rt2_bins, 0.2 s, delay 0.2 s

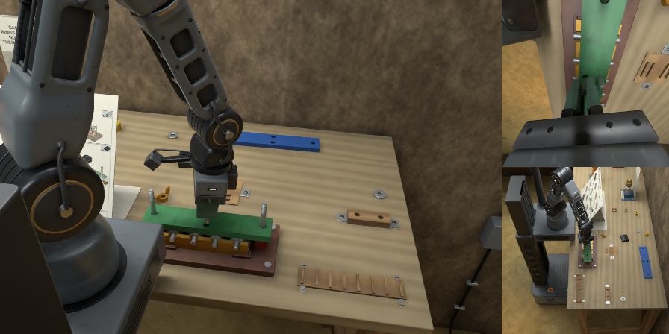R 252 -164 961, -2 9 -100, 97 26 0, 9. Base. Camera -349 -308 1522, 80 9 -60, 13 -99 3

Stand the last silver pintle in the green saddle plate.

0 127 128 127 129 128 129 255 128 128 128
